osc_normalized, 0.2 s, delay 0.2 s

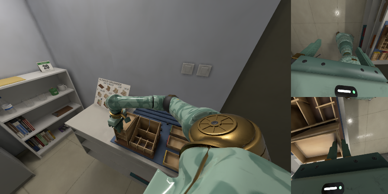R 468 -285 164, 0 0 -100, -26 96 0, 16. L 402 219 461, 0 0 -100, 0 -100 0, 110. Base. Head -51 33. Camera 95 -70 663, 52 -66 -54, -78 -62 0

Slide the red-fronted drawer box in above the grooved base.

[0.002, 0.001, 0.058, 0.000, 0.000, 0.000, 0.71, 0.000, 0.000, 0.000, 0.000, 0.000, 0.000, -1.00, 0.000, 0.000, 0.000, 0.000, 0.000]
